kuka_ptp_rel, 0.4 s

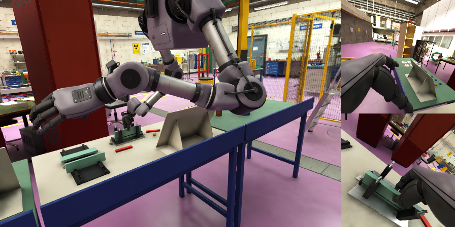R joints -36 19 87 -31 -52 105, 169 -495 87, -1 -4 -100, 27 -96 4, 6, tips 15 37 124, 21 58 125, 5 58 125, -12 43 56, -28 40 51. L joints -18 30 132 29 -41 52, 459 261 427, 40 -63 -66, -91 -32 -24, 96, tips 15 12 123, 26 -105 124, 5 -106 125, -16 -106 122, -40 -102 103. Torso joints 764. Base. Camera 388 840 569, -36 -89 -28, -92 39 -4

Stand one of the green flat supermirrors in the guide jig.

R: PTP_REL {A1 0.76, A2 -0.39, A3 -1.95, A4 -0.76, A5 1.16, A6 0.58}
R: GRIP(0.0)
R: SET_thumb({thumb_x -5.1, thumb_y -27.9, thumb_z 13.9})
R: SET_index({index_x 1.5, index_y 16.6, index_z 7.3})
R: SET_middle({middle_x 0.0, middle_y 14.3, middle_z 7.3})
L: PTP_REL {A1 -0.01, A2 0.08, A3 0.02, A4 -0.01, A5 0.02, A6 0.08}
